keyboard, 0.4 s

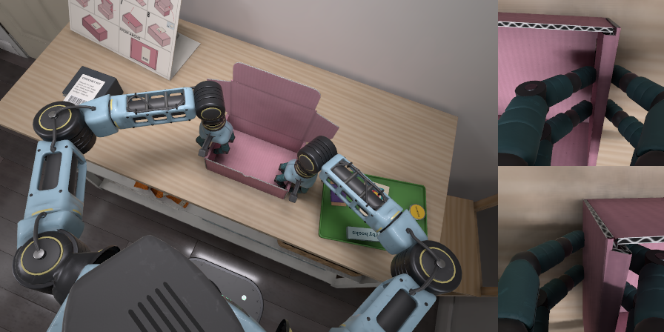R 173 841 293, -7 100 3, -93 -8 37, 3, tips 19 -2 129, 19 17 128, -19 18 128, -19 -2 130. L -37 800 388, 8 100 -2, -94 8 34, 7, tips 18 29 130, 19 6 126, -19 5 126, -19 27 129. Base. Camera 862, 5 92 38, 100 -6 0

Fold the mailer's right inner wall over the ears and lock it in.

R> x3 L> z5 thumb 0 6 1 index 0 -5 1 middle 0 -5 1 ring 0 12 0
